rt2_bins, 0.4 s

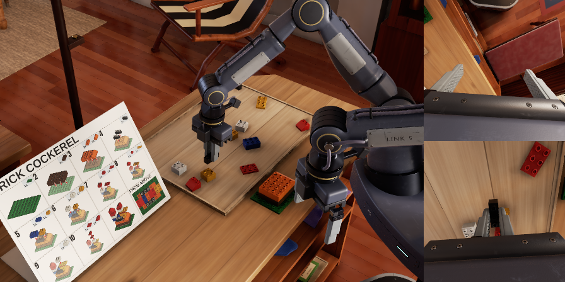R 475 -428 68, 1 0 -100, -43 90 0, 15. L 443 41 269, 0 0 -100, 0 100 0, 110. Base. Camera 929 653 1084, -30 -71 -64, -92 38 1

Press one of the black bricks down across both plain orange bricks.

0 82 186 139 128 128 135 255 128 128 128 128 128 128 0 128 128 128
